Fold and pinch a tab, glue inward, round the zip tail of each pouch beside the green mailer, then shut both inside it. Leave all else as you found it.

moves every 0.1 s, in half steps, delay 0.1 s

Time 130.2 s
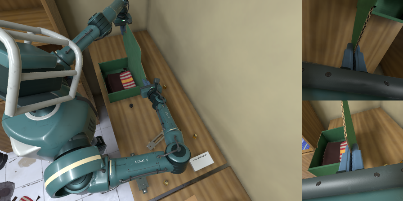C558 R500681401466529590594499535002e532641281 L462676493500600502410501455002e447610419

R474502494501538498500 L468502477501446498500
R474504496501540498500 L470502473499442497500
R473504498501540498500 L473502470498440499500
R472504500500540500500 L475502466498440499500
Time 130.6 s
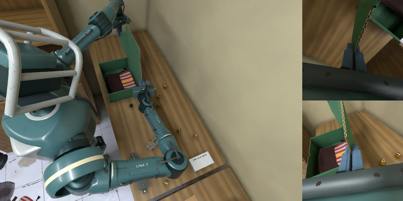C558 R495681400494528596600497507002e530655280 L456676488501600503435503424002e451606413

R473504504500540500500 L478502463498442499500
R474504507501540498500 L483502463498442499500e517486468
R473504509501540498500 L487502462499442497500e515486467
R473504509503540499500 L490502460499442497500e518488466
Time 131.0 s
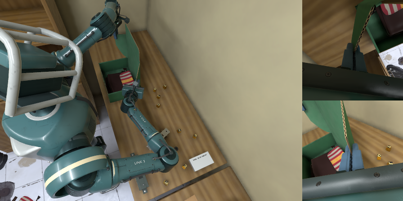C558 R490681400524527593597497476002e522666291 L451676480502600502473503404002e455603406

R474504511503540499500 L497502460498442499500
R475504514503536499510 L501502460498442499500
R472504517501522498500 L504502458496442499500
R467502517501504498523 L507502460496444499500
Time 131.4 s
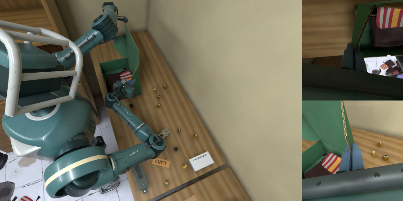C558 R486681401548526584587497451004e513672302 L450677473503600502512502401002e458602400

R467502519501488498500 L508500469498456499500
R463504522499474497520 L506502479499472497500
R463504522499464497500 L502502490499486497500
R467504519499460497519 L500502496
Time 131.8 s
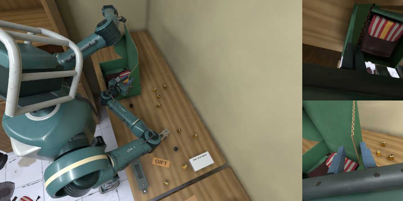C558 R479682405544525586589496455037e510672306 L452677466504600502544500410002e462602394

R467504517499458497500 L499502497501500498500
R470504516496458499509 L499502497501502498500
R474504516496458499500 L498502499
R482502512499462497500 L498502499501502498500
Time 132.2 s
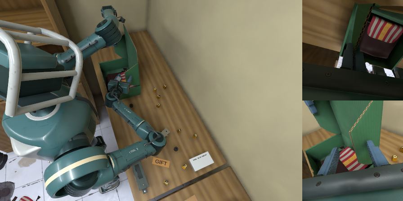C558 R472683409514526596599493487061e517665302 L451677466505600502546499411002e462602394

R491502507499476497500
hold
hold
hold
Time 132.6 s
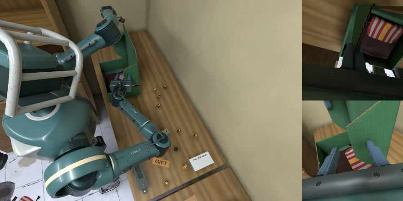C558 R470683410501526597600492501061e519663301 L451678466506600502545499411002e462602394

R494502504 L496504499501502496500
R490504504500502500500 L491508496503502493500
R485508500 L486512492504500489500
R483512495500498500500 L482518491506500485500e485478505
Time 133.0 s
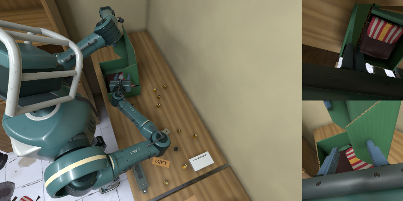C558 R469684410502526596600492500061e518664302 L450679465510599504545499411002e461600394

R478518491 L476524490508500480500
R476522490500496500500 L472532489509500473500
R474526490500496500500 L470536488509502471500
R476530490500496500500 L471540486509500471500
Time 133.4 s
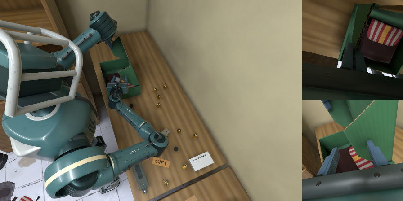C558 R465687408500526597600492502061e517667302 L445683463525596510545498411002e456595397

R478530489 L475540488509500473500
R480530490498496499500 L477540488507500477500
R486524492 L481536493507502483500
R494518487499496502496 L487528495505502487500
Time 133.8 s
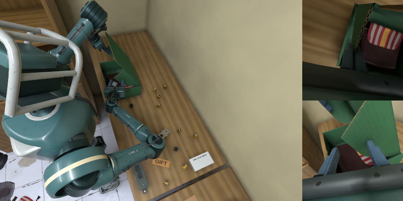C558 R460693406498526597600491504061e515672301 L440690461545587518544495410002e447592407

R510500463500498504500 L493518495
R524482441500500515496
R520466450500504548496
R512458470502506581500
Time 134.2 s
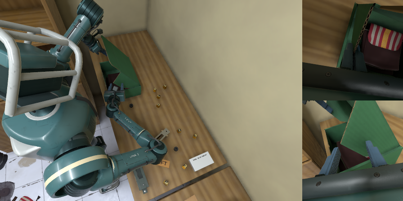C558 R462692397495526596600501505053e519674289 L438694461552583520544495410002e443593411

R505452487500504597496
R504448491498504601500
R506444491495502599496
R506444491493500598500
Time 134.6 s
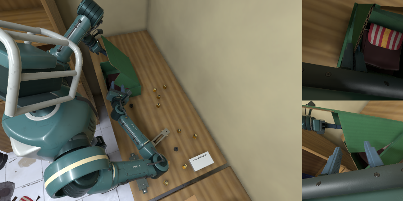C558 R463682393482518597575566502045e518680279 L438694460551583520543495410002e443593411

R506444491491498598496
R504446491489496597500e487522478
R505448493487494598500e489516485
R503450499485492597500
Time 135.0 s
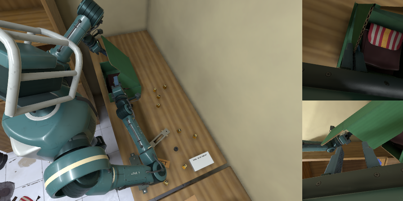C558 R464670391469507595511599496041e516684274 L438694460551583520543495410002e443593411

R499454508481490596500
R493458517480486593500
R486464529480484593500
R483474536478484586500
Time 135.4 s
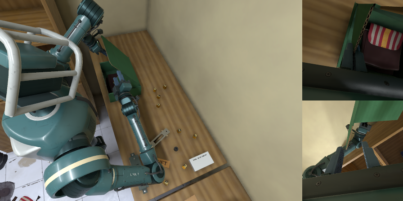C558 R464661393460497592452586482041e515684276 L438694460551583520543495410002e443593411

R487486527487488555500
R496494509494496519500
hold
R500500500500500500500
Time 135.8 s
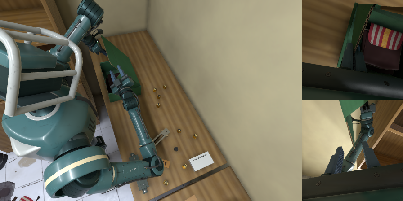C558 R462657398456488589423556470041e514684282 L438694460551583520543495410002e443593411

hold
hold
R493500512501500498483 L500504500499500502490
R487498523
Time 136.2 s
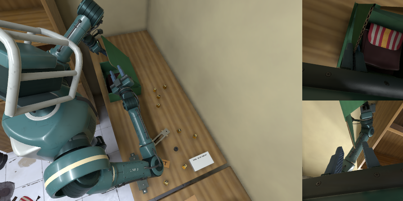C558 R462657398456488589423556470041e514684282 L438694460551583520543495410002e443593411

R484498530
R487498527501500498469 L500502500
R491500518 L500502500497500503500
R498502506501500498500 L500502500497500503528
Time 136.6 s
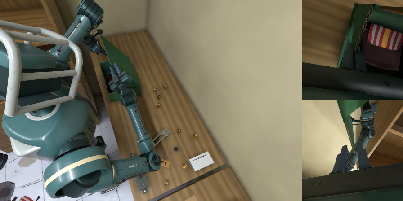C558 R459657404456488589424557470010e511685288 L438694460552583521544495410002e443593411

R500502500501500498500
R500502500501500496500 L498500499
hold
R498502499500500496500 L491494494
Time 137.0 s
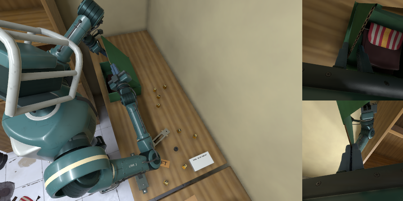C558 R458657404456488589425559471002e511684288 L438694460551584520544495410028e443593411

R498504499500500496500 L466472478500504504500
R496506499500500494500 L442448455497508512500
R489510496504500484500 L448430425492518525500
R485514494508500475500 L464422406486530540500
